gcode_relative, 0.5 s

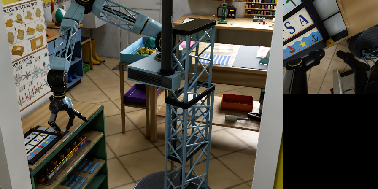R 341 561 79, 0 0 -100, -23 -97 0, 30, tips 0 -28 175, 30 125 157, 0 26 178, -30 125 157. Base. Camera -979 1643 978, 55 -74 -40, -80 -59 -1

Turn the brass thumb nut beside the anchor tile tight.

G91 G1 X17.8 Y-2.0 Z-19.9 A0.0 B0.0 C0.0 S22.2
M100 (thumb) 0.0 4.4 -0.1
M100 (middle) 0.0 -5.3 -0.1
